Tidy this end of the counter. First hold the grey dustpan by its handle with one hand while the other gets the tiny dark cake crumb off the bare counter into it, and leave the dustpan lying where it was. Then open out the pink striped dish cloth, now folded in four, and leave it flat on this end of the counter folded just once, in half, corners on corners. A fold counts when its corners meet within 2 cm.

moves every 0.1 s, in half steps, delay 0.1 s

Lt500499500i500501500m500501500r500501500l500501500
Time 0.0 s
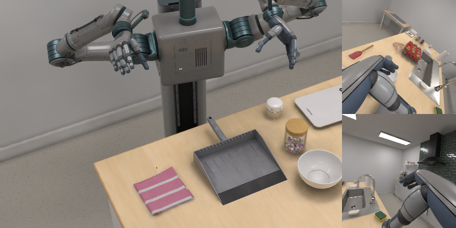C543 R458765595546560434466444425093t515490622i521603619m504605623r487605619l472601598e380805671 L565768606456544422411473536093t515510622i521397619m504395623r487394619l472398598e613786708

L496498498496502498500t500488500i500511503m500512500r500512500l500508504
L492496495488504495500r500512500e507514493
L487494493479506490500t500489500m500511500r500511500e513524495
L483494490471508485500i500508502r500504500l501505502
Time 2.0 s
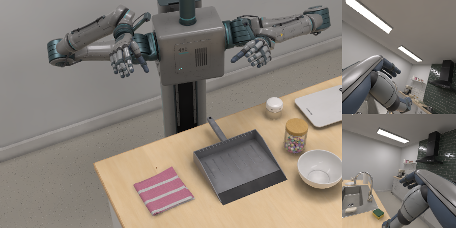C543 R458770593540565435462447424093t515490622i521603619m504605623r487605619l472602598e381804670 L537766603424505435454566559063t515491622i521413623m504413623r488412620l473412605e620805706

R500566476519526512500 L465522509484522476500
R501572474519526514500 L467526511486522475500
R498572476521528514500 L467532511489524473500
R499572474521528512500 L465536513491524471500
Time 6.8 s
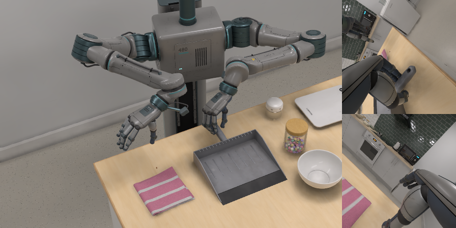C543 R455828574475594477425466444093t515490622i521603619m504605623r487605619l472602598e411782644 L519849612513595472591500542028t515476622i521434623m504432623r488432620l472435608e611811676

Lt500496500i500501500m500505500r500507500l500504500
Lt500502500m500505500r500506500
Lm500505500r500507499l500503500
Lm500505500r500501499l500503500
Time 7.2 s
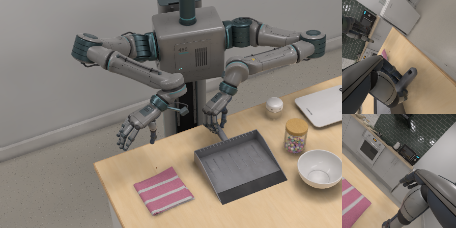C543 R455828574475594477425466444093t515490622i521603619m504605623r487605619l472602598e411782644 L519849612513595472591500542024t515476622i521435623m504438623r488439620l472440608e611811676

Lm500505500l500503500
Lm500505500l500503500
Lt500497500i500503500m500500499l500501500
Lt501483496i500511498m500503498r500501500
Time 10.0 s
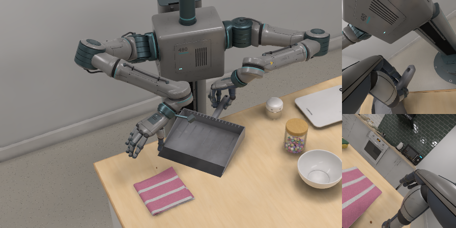C543 R461842577475594475427465441093t515490622i521603619m504605623r487605619l472602598e414786639 L523849641481595476578500437015t518471621i520440622m503442623r488444618l472444607e616817686

Lt498466484r500501500
hold
L500500500
R500502498 Lt497469486i499518494m502512494
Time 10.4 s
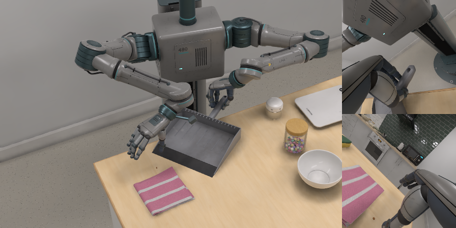C543 R461843577476594475428465440093t515490622i521603619m504605623r487605619l472602598e414786639 L523849641481595476577500436015t517471621i521440622m503442623r488444618l472444607e616817685

R495510485502498498500 Lt494477491i500513496m502510495r500501500
R489520473502496498500 Lt493483494i500511497m501508496r500501500
R483528466500494500500e485532492 Lt493487496i500509498m500507497r500501500
R481530464500494500500 Lt494489496i500507498r501500500
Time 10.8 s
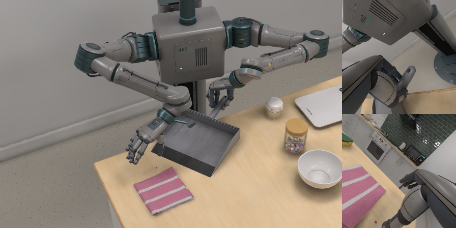C543 R459847572477594475429466438093t515490622i521603619m504605623r487605619l472602598e412790637 L523849641480595476577500436017t515473622i521440622m504441623r488443619l472444607e616817685

R483528466500494500500 Lt496490497i500505499m500506497r500499500
R485522470500494500500 Lt497490497
R491514485 Lt498491498i499503499
Lt499492498m501505498r500499500
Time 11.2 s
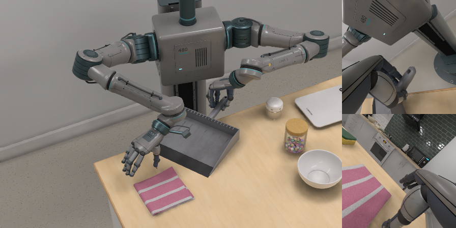C543 R456852566478594475431467435093t515490622i521603619m504605623r487605619l472602598e410795637 L523849641480595476577500436018t513474622i521440622m504442623r488442619l472444607e616817685

R500500500
Lt499492498i500502499
Lt499493498m500504498r500499500
R500502500
R500506500 Lt500493498
R500508500 Lr500499500
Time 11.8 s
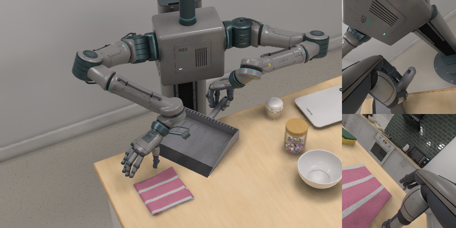C543 R456852566478594475431467435093t515490622i521603619m504605623r487605619l472602598e410795636 L523849641480595476577500436018t513474622i521440622m504442623r488441619l472444607e616817685

R500506500
R500506500 Lt500493499
R500508500 Lr500499500
R500508500
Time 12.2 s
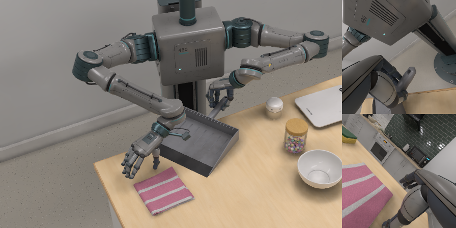C543 R456854566478594475431467435093t515490622i521603619m504605623r487605619l472602598e410796636 L523849641480595476577500436018t513474622i521440622m504442623r488440619l472444607e616817685

R500506500
R500506500
R500506500
R500500500 Lt501493499r500499500
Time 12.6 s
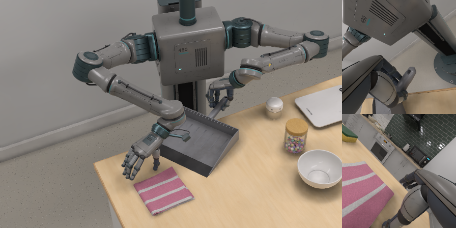C543 R456855566478594475431467435093t515491622i521603619m504605623r487605619l472602598e410796636 L523849641480595476577500436018t514474622i521440622m504442623r488439619l472444607e616817685

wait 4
Lt502493498m500504499r500499500
hold
R500500502498500500500
R497500506
R499500510498500500500
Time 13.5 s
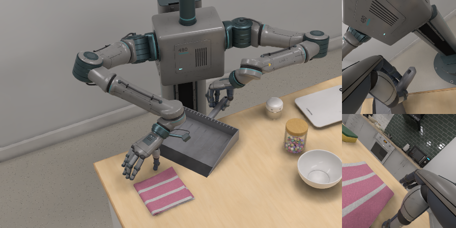C543 R456855567478594474431466436093t515490622i521603619m504605623r487605619l472602598e410796636 L523849641480595476577500436018t514474622i521440622m504442623r488438619l472444607e616817685

R505500513
R511500513
R515500515
R514500519
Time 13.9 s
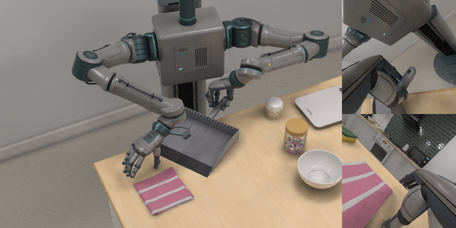C543 R458854569478594474431466436093t515490622i521603619m504605623r487605619l472602598e410795636 L523849641480595476577500436018t514474622i521440622m504442623r488437619l472444607e616817685

R514500519
R514500519
R514500519
R514500519
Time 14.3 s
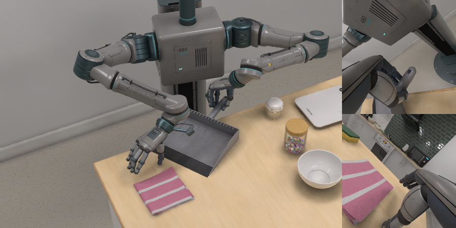C543 R461855574478594474431466436093t515490622i521603619m504605623r487605619l472602598e412793636 L523849641480595476577500436018t514474622i521440622m504442623r488437619l472444607e616817685

R516500518
R516500520
R514500519
R514498519
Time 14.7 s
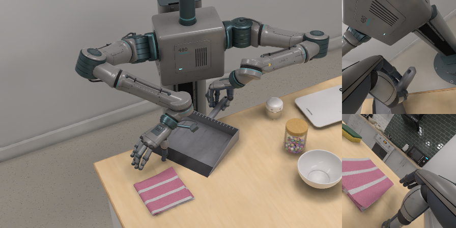C543 R464854578478594473432466436093t515490622i521603619m504605623r487605619l472602598e414792636 L523849641480595476577500436018t514474622i521440622m504442623r488437619l472444607e616817685

R514498519
R514498519
R514496519
R514496517
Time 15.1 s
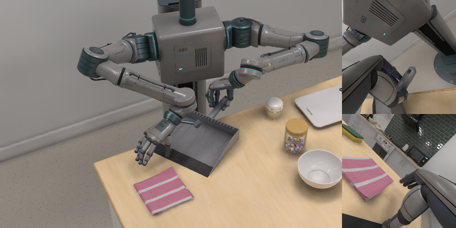C543 R467854582478594474431466436093t515491622i521603619m504605623r487605619l472602598e416790635 L523849641480595476577500436018t515474622i521440622m504442623r488437619l472444607e616817685

R514498517 Lt502492498r500499500
R514498519
R514500519
R514502517
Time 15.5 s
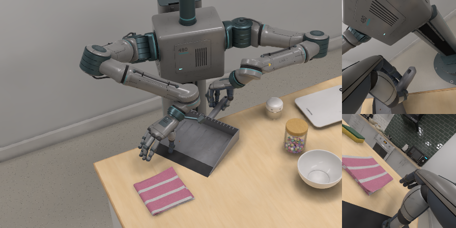C543 R470853587478594473431466436093t515491622i521603619m504605623r487605619l472602598e419788635 L523849641480595476577500436018t515474622i521440622m504442623r488437619l472444607e616817685

R513504515
R509504513t499496499
R507504511t499494499
R504492504t499492498
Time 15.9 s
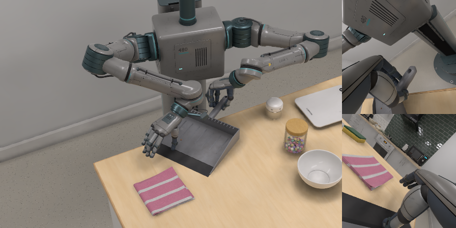C543 R473853590478594474431466436093t516494623i521603619m504605623r487605619l472602598e420787635 L523849641480595476577500436018t516474622i521440622m504442623r488437619l472444607e616817685

R496472496t500497499e493492507
R494456503t500501500e486484517
R494450522e488474523
R495454530e490472525
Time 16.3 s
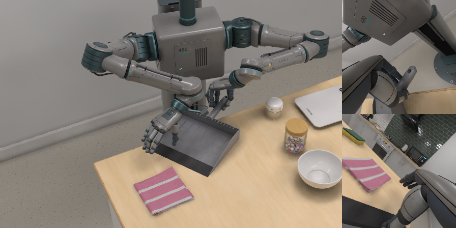C543 R472847591478594474431466436093t515489622i521603619m504605623r487605619l472602598e418784638 L523849641480595476577500436018t516474622i521440622m504442623r488437619l472444607e616817685

R497462530e494476522
R500478520e497486512
R501492508
hold
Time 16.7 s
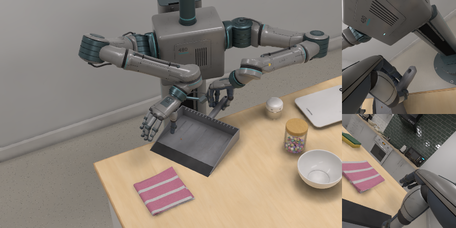C543 R472840596478594473432466436093t515490622i521603619m504605623r487605619l472602598e417780641 L523849641480595476577500436018t516474622i521440622m504442623r488437619l472444607e616817685

Lt499493498r500499500
Lt499492498m501505498
Lt501482494i499508498m501508496r500501500
Lt503470487i499516495m501511494r500502500
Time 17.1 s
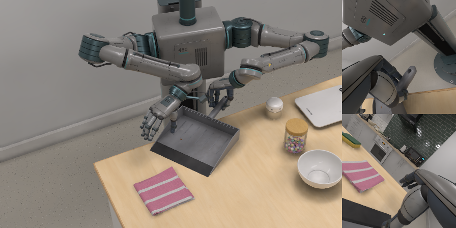C543 R472840596478594474432466436093t515490622i521603619m504605623r487605619l472602598e417780641 L523849641480595476577500436018t516474622i521440622m504442623r488436619l472444607e616817685

Lt504462482i499520493m501514493r500503499
Lt504463482r500503499
R488496495498498496500 L510500501500494500500t504463482i500521492m500515493l500501500
R475490486495496487500 L524500504500484500500m500515493
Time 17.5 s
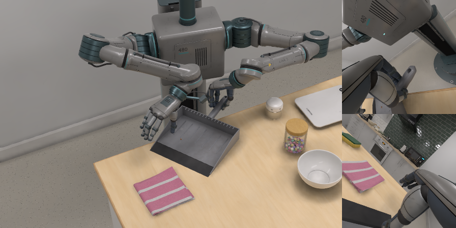C543 R472840596478594474432466435093t515490622i521603619m504605623r487605619l472602598e416781641 L523849641480595476577500436015t516472621i520440622m505442623r488439618l472444607e616817686

R458482478492494477500 L535500507500476500500
R445478470489492471500 L539500508500470500500
R439476466489490469500 L536500503500468500500t507461480m500517492r500501500
R437474462489490467500 L528500497500468498500
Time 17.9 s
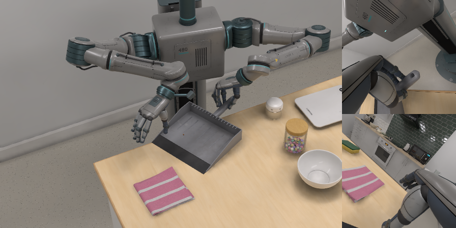C543 R462836590497594467429474434093t515490622i521603619m504605623r487605619l472602598e396793650 L531849642485595473588500452015t512473622i529445621m505440624r488439618l472445607e620818699

R435476462487490465500 L515500487500468498500
R435476462487490465500 L504500478500468498500t511460480i491517493m505520490r501503499
R435476462487490467500 L493500471500468500500
R435476462487490467500 L487500465500468500500
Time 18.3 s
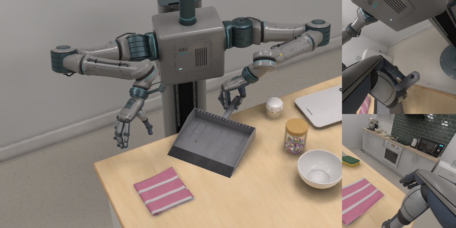C543 R449830581524588460430487430093t515490622i521603619m504605623r487605619l472602598e381811665 L534849639492595470597500474016t512473622i525444622m499441624r487439618l472445607e621817702

R435478462487490467500 L482500456500466500500i497518493m506520490r501501500
R439478462487490467500 L477500452500468500500
R449480467489492473500 L473502447500468500500e487498450
R462486476492496481500 L474502441498468500500t506460479i492521491r500501500
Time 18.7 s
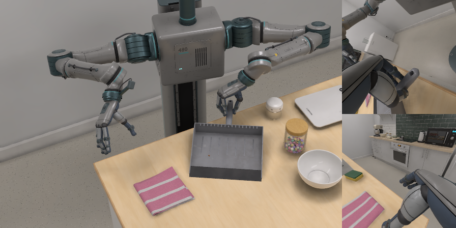C543 R436824573547576455433497426093t515490622i521603619m504605623r487605619l472602598e377822676 L530849629499595470600500498015t517474622i528444621m501442623r488441618l472445607e619816693

R479494486495498487500 L472504437498468500500i491522490
L472504437498468500500
L475502443500472500500i496520492m505519490
L479502452500478500500t505461480i498519492m505519489
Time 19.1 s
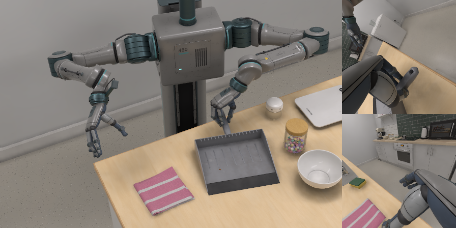C543 R432823571554571454435500424093t515490622i521603619m504605623r487605619l472602598e376824678 L524849616507595470598500522015t518473622i522442622m500443623r488442618l472445607e614813681

L487502469498486500500
R500500498 Lt502462480i496522491m503518490
hold
Lt501462481i498521492m502517491
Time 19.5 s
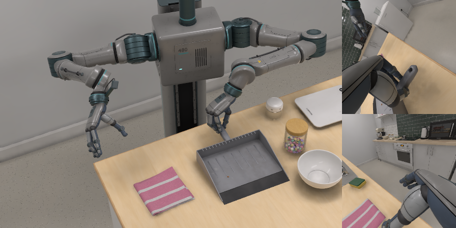C543 R432823571553571454434500425093t515490622i521603619m504605623r487605619l472602598e376824678 L521849611510595471595499530015t519472622i521441622m505443623r488442618l472445607e612811678

Lt501466484i500518494m500514493
L500502500t501484495i500508498m501506497
Lt501501500i501500500m503500500
Lt500503500i500498500m500498500r500497500l500497500
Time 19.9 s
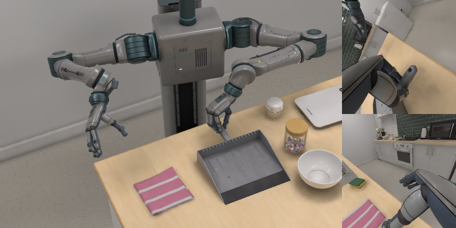C543 R432823571553571454434500425093t515490622i521603619m504605623r487605619l472602598e376824678 L521849611509595470596500530016t518473622i520441622m505442624r488442618l472445607e612811678

Lt500504499i500495500m501496500r500495500l500495501
Lt499509499i500485500m501487499r500487501l500482501
Lt498511500i500482501m500482499r500486501l499481500
Lt498507500i500488500m499485499r500487501l500486499
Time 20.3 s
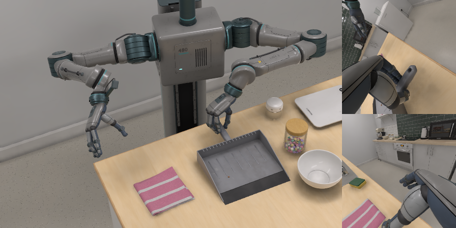C543 R432823570553571454434500425093t515490622i521603619m504605623r487605619l472602598e376824678 L521849611509595471596500530033t518480621i520430623m506433623r488433618l472434608e612812678

Lt498502501i500496500r500492501l501490499
L500484500m499498500
L502464502t499499500m499500500e498490500
L500450502500498500500r500499500l500499500e498490498
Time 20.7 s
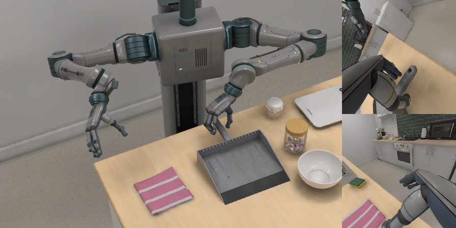C543 R432823570553571454434500425093t515490622i521603619m504605623r487605619l472602598e376824678 L522847611509595471596500530047t516484622i520423623m505422623r488422620l473420607e612811678

L496444500500496502500e494482495
L487452491500490504500t500499500i501499500
L480466482501484506500
L471478471501476508500
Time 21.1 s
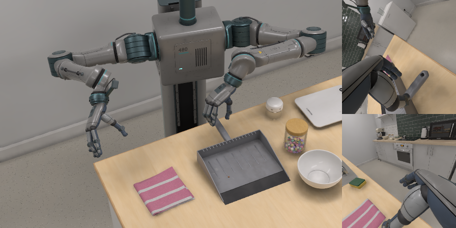C543 R432823571553571454434500425093t515490622i521603619m504605623r487605619l472602598e376824678 L520836610509595471594502535046t515483622i521422623m504422623r488422619l473420607e610806676

L463488464499470510500
L459496462499466510500
L458496462499464512500
L458496462499466512500e461482464
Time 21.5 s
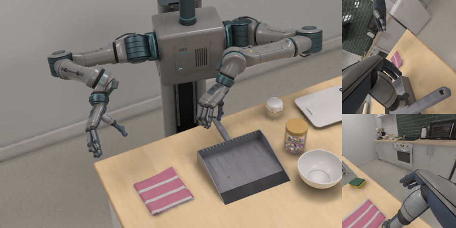C543 R432823571553571454434500425093t515490622i521603619m504605623r487605619l472602598e376824678 L512834603508596474583508555046t515483622i521422623m504422623r488422619l473420607e603800669

L458494460499466512500e459484464
L460498460501466512500
L459504462499466512500
L457512464499468512500
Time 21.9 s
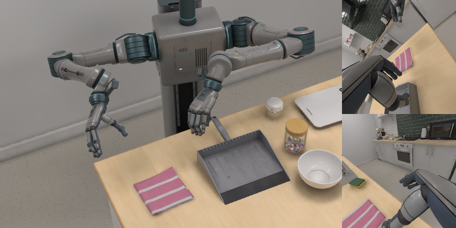C543 R432823570553571454434500425093t515490622i521603619m504605623r487605619l472602598e376824678 L502833594506597476565514575046t515483622i521422623m504422623r488422619l473420607e593796661

L458520462499468512500
L460526460499466512500e445496465
L459530462501466512500e443500466
L459530462501466512500e439500468
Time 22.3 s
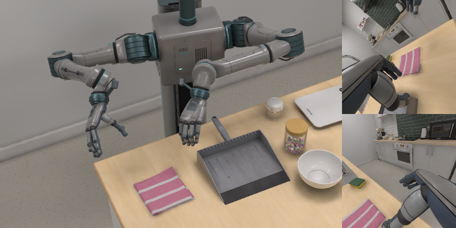C543 R432823570553571454434500425093t515490622i521603619m504605623r487605619l472602598e376824678 L493838586503597478543519588046t515483622i521422623m504422623r488422619l473420607e581795654

L459528462499466510500e435502470
L459528464499466510500
L461528466499468510500
L469522471499474510500
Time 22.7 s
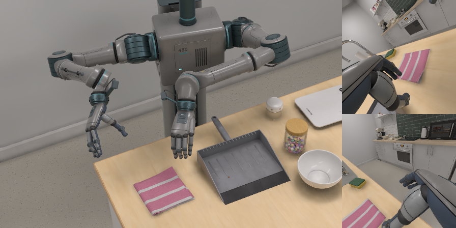C543 R432823570553571454434500425093t515490622i521603619m504605623r487605619l472602598e376824678 L484844578501598479518520596046t515483622i521422623m504422623r488422619l473420607e567795648

L478516480499482508500
L487508489500490504500
hold
L500502500
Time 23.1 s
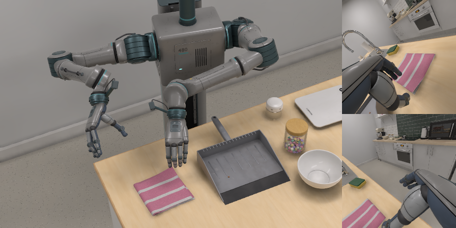C543 R432823570553571454434500425093t515490622i521603619m504605623r487605619l472602598e376824678 L480847574499598479505521598046t515483622i521422623m504422623r488422619l473420607e561796646

hold
hold
hold
L496514496512504499500t500499500i500501500r500501500l500501500
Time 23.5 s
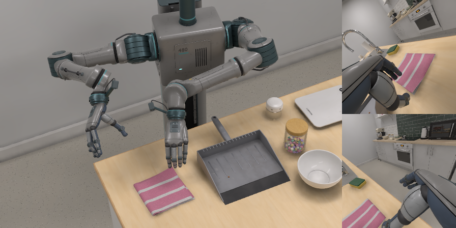C543 R432823570553571454434500425093t515490622i521603619m504605623r487605619l472602598e376824678 L480847574499598479505521598046t515483622i521422623m504422623r488422619l473420607e561796646

L495530489524510498500t500492499i499505500m500502500e489530487
L493536485528512497500t500496500i500503500m500501500e483536486
L495532487524510496500t499501500i499500500e479532488
L497518494514506499500i500498500e487518493
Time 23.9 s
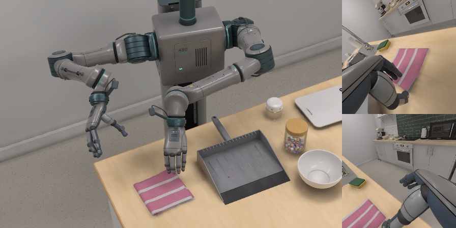C543 R432823570553571454434500425093t515490622i521603619m504605623r487605619l472602598e376824678 L479854572500600498513502599040t515479621i521425623m504423623r488422620l473421607e557802644

hold
L500500500500500500500
hold
L500500500
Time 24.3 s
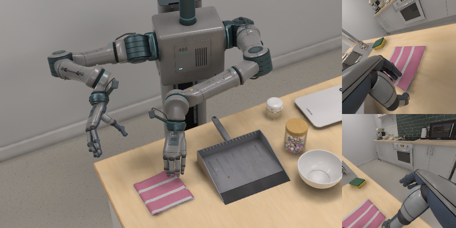C543 R432823571553571454434500425093t515490622i521603619m504605623r487605619l472602598e376824678 L479855572500600500514500599043t515482622i521423623m504423623r488422620l473421607e557803644

hold
L502502500
L502506500
L500508500
L500506500
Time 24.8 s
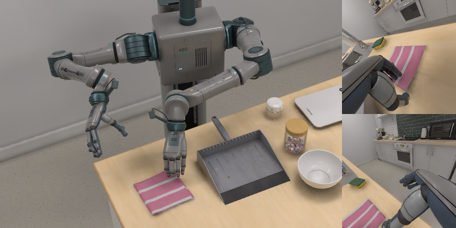C543 R432823571553571454434500425093t515490622i521603619m504605623r487605619l472602598e376824678 L479856572500600500513500599043t515482622i521423623m504423623r488422620l473421607e557803644

L500506500
L500508500
L500508500
L500506500
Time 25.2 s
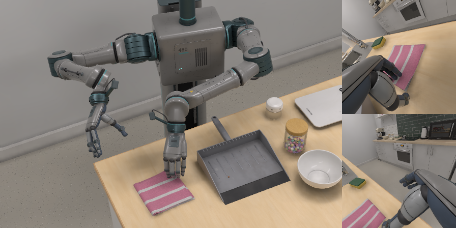C543 R432823571553571454434500425093t515490622i521603619m504605623r487605619l472602598e376824678 L479857572500600500513500599043t515482622i521423623m504423623r488422620l473421607e557804643

L500506500
L500508500
L500508500
L500500500
